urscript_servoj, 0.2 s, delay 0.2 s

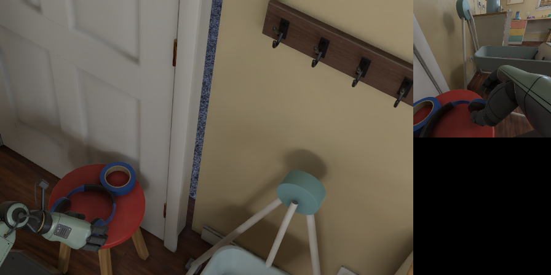R joints -99 -27 127 -44 -74 115, 171 348 539, 0 62 -79, 100 1 0, 59, tips 20 18 149, 27 95 150, 5 96 150, -16 98 145. Torso joints 352. Camera 800 -314 2243, -24 53 -81, 85 52 8
servoj([-1.7342, -0.4672, 2.2129, -0.7744, -1.2907, 2.0009])
rq_move(125)
set_thumb([0.020, 0.018, 0.149])
set_index([0.027, 0.095, 0.150])
set_middle([0.005, 0.096, 0.150])
set_ring([-0.016, 0.098, 0.145])
set_torso([0.352])

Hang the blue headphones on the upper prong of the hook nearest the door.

servoj([-1.7245, -0.4443, 2.1183, -0.7871, -1.2326, 2.0467])
rq_move(118)
set_thumb([0.019, 0.015, 0.149])
set_index([0.027, 0.096, 0.150])
